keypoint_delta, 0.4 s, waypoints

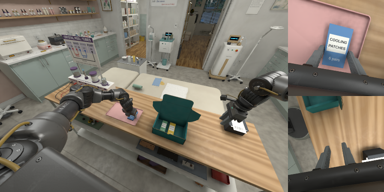R 462 500 362, -16 98 7, 39 0 92, 30. L -105 714 566, 10 97 24, 92 0 -39, 61. Base. Camera 735, 0 65 76, 100 0 0

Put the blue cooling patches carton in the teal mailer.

R500500500 L499485500493500503508500496 B500500500
